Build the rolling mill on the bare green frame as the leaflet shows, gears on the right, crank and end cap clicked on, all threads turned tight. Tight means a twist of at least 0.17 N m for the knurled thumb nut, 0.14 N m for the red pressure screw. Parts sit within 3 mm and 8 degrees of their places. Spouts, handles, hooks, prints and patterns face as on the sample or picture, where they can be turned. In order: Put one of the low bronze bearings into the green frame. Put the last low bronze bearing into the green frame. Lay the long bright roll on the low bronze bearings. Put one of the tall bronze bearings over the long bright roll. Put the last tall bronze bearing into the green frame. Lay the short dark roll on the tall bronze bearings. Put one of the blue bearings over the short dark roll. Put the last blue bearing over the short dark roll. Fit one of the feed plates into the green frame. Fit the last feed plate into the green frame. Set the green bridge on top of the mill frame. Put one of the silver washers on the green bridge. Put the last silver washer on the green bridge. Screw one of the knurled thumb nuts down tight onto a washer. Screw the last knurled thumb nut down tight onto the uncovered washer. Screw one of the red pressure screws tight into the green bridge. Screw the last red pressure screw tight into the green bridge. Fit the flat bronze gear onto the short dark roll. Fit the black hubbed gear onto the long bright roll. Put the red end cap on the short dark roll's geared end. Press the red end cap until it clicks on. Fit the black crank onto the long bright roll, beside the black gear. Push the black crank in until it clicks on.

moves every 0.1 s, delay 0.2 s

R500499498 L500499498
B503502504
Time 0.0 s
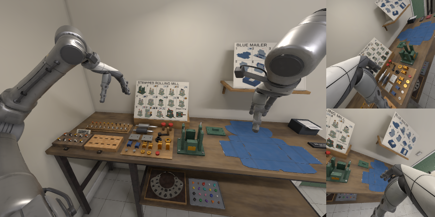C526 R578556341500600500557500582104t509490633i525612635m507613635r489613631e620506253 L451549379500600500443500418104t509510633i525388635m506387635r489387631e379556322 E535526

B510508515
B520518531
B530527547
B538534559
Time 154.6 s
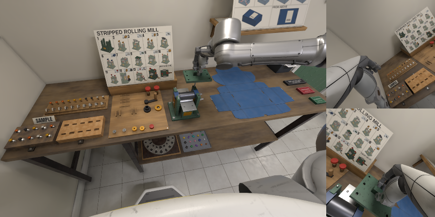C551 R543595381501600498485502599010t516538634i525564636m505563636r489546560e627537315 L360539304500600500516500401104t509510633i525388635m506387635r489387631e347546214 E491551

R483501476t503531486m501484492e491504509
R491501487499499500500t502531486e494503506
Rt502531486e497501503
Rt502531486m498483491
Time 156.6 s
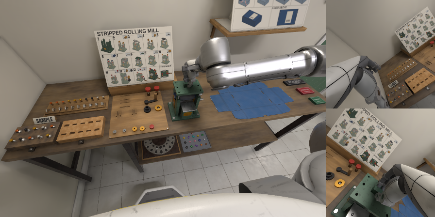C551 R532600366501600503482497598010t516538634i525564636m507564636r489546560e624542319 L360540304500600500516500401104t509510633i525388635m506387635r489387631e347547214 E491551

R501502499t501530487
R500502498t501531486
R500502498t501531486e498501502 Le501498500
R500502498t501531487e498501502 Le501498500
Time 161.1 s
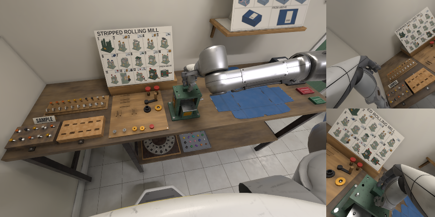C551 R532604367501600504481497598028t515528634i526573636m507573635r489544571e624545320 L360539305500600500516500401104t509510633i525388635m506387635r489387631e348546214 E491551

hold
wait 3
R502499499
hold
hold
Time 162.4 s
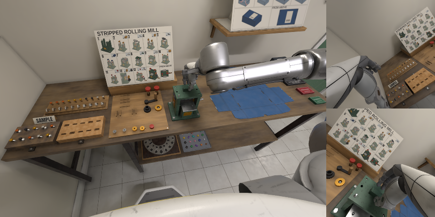C551 R532602367501600504481497598030t515527635i526576636m507570634r489544572e624544320 L360539305500600500516500401104t509510633i525388635m506387635r489387631e348546214 E491551

Ri495515496m500497472
Ri496506498m501499486
Rm501499493
hold
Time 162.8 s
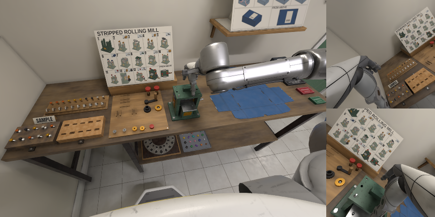C551 R532602367501600504481497598069t509492634i518607636m506548587r489544572e624544320 L360539305500600500516500401104t509510633i525388635m506387635r489387631e348546214 E491551

R500497499500499500500t501505501i500498501
R496491497500498500500t501509501i500493501
R487491493500496500500t502511501i500490501
R473500487500492500500t502510500i500490500
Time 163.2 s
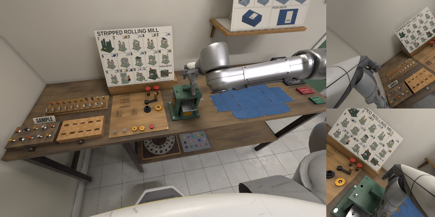C551 R532602367501600504481497598071t509491633i516610635m507547581r489544572e624543320 L360539305500600500516500401104t509510633i525388635m506387635r489387631e348546214 E491551

R460511483500488500500t502509499i500491499e476513522
R453518480500486500500t502509495i500491495e469518525
R451520479500486501500t502510492i500490492e466521524 Le500499502
R451521478500485501500t503510490i500490490e465523522
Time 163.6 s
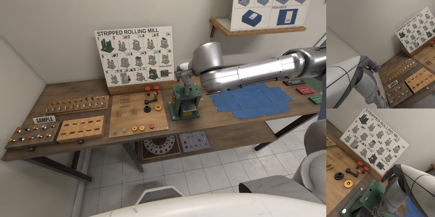C551 R522602362501600504471497596050t511505634i516596636m507547581r489544572e618545325 L360540305500600500516500401104t509510633i525388635m506387635r489387631e347546215 E491551

R451520478500485501500t502509493i500491493
R452521477500485501500t502509496i501491496
R452520478500485501500t501507499i501490499
R452520478499485501500i501495500e458519514
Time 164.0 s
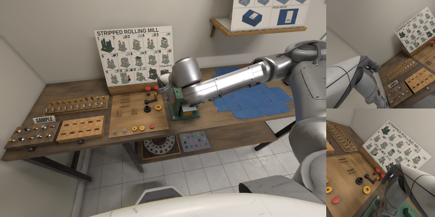C551 R502610354500600504452497587030t514519624i516582625m507547581r489544572e603553334 L360539305500600500516500401104t509510633i525388635m506387635r489387631e348546215 E491551

R451520479499485501500t500503500i500496500e457518512
R451519479500486501500t500503500i500498500e457517510
R452520478500486501500t499497499i500496499e457519507
R451520478500485501500t500505498i502491497m500500498r500500498e457518505
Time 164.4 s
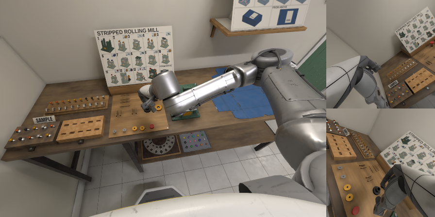C551 R481619345500600503434498575019t516525623i517574624m507547580r489544572e586562340 L360539305500600500516500401104t509510633i525388635m506387635r489387631e348546215 E491551

R451520479500485502500t500503500i500500501m499500500r500499500e457518502
R451520479500485502500t501508499i501495499m500500499r500500499e457516500
R453520480500486501500t500500501i499504501m500500501r500500501e457515498
R457521481500487501500e460515496
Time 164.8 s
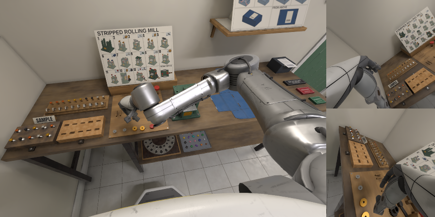C551 R461628337499600503420497560013t516529621i519568622m507547579r489544571e568569343 L360539305500600500516500401104t509510633i525388635m506387635r489387631e348546215 E491551

R465520485500489501500e468514495
R480519491e481513495
R493515496500498501500
R500508499
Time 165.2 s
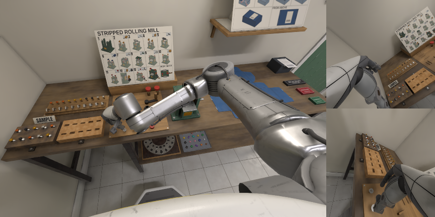C551 R443637329498600502410497544014t516529622i518572623m507547580r489544571e552574342 L360539305500600500516500401104t509510633i525388635m506387635r489387631e348546215 E491551

hold
hold
hold
R501504500
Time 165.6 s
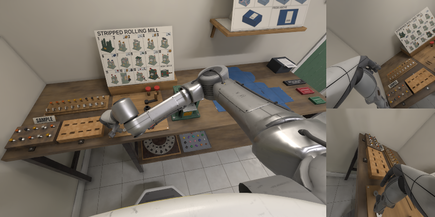C551 R440641328497600502410497542014t516529622i518572623m507547580r489544571e550577340 L360539305500600500516500401104t509510633i525388635m506387635r489387631e348546215 E491551

R501508501
R501510500
R501510500500499501500
R501509499
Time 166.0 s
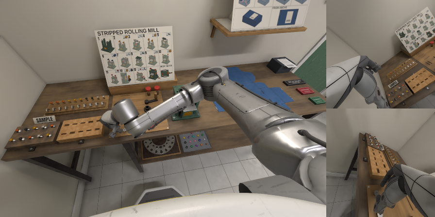C551 R441643328497600502410497543014t516529622i518572623m507547580r489544571e550579340 L360539305500600500516500401104t509510633i525388635m506387635r489387631e348546215 E491551

R501507499
hold
R501500500
R501499500
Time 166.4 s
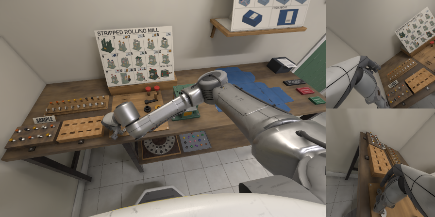C551 R440647328497600502409496542014t516529622i518572623m507547580r489544571e551582339 L360539305500600500516500401104t509510633i525388635m506387635r489387631e348546215 E491551

Rt500504500i500497500
Rt501505500i501495500
Rt501505500
Rt501505500i501495500
Rt501505500i500495500
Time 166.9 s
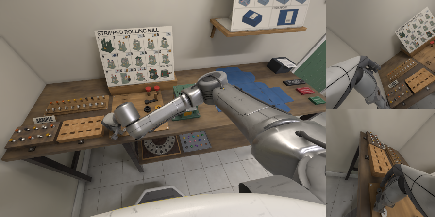C551 R440647328496600502409496542010t517532622i518570624m507547580r489544571e551582339 L360539305500600500516500401104t509510633i525388635m506387635r489387631e348546215 E491551

Rt501505500i500495500
Rt501505500i500495500
Rt500502499i500498499r500500499
Rt500505498i501495497m500500497r500500497
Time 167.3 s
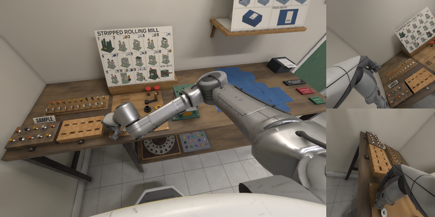C551 R440647328496600502409496542002t517537623i519564624m507547580r489544571e551582339 L360539305500600500516500401104t509510633i525388635m506387635r489387631e348546215 E491551

Rt500505498
Rt500506498i501494497m500500496r500500497
Ri501494498m500500497r500500497
Rm500500497r500500497
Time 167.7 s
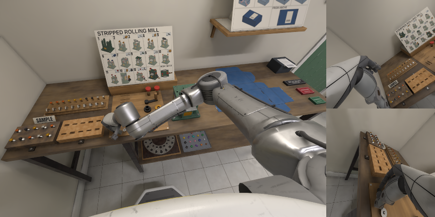C551 R440647328496600502409496542002t518538622i519564624m507547578r489544569e551582339 L360539305500600500516500401104t509510633i525388635m506387635r489387631e348546215 E491551

Rt500506498m500500497r500500497
hold
R501495499t500506498m500500497r500501497
R501487499
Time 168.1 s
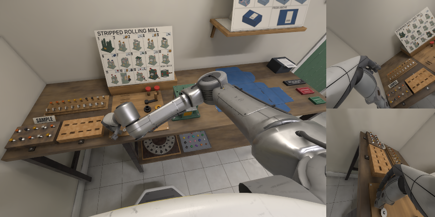C551 R440647328496600502409496542002t518538622i519564624m507547574r489544565e551582339 L360539305500600500516500401104t509510633i525388635m506387635r489387631e348546215 E491551

R509478503
R523474509t500506498i501494497m500501498r500501499e520475509
R536472516
R545474520
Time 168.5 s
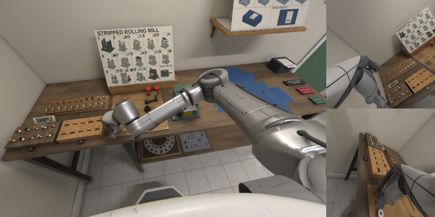C551 R441642329497600502409496542002t518538622i519564624m507547571r489545562e552579340 L360539305500600500516500401104t509510633i525388635m506387635r489387631e348546215 E491551

R549476522
R550476523
R549476523e549468497
R550477523e548465494
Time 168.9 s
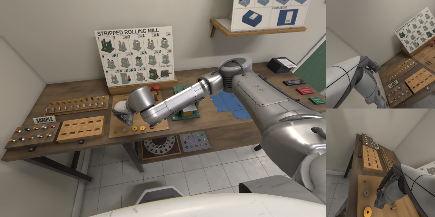C551 R458632337496600502409496542002t518538622i519564624m507548569r489546562e569569343 L360540305500600500516500401104t509510633i525388635m506387635r489387631e348546215 E491551

R550477523e546463491
R550477522
R550476522
R550476522
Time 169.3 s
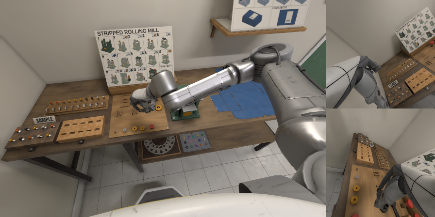C551 R477623346496600502409495542002t518538622i519564624m507548569r489546562e590555340 L360539305500600500516500401104t509510633i525388635m506387635r489387631e348546215 E491551

R550476523
R550477523
R549477522e528462476
R549477522
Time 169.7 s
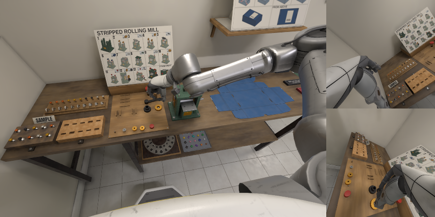C551 R497613356496600502409495542002t518538622i519564624m507548569r489546562e608541332 L360539305500600500516500401104t509510633i525388635m506387635r489387631e348546215 E491551

R549476522
R550477523
R550477523
R550479522
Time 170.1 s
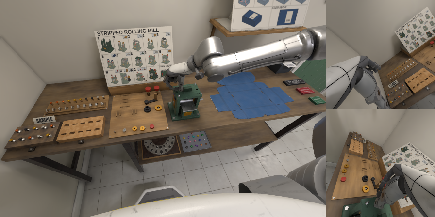C551 R517604365496600502409495542002t518538622i519564624m507548569r489546562e620527321 L360539305500600500516500401104t509510633i525388635m506387635r489387631e348546215 E491551

R546490520
R539509517
R528522512e503508500
R514524506
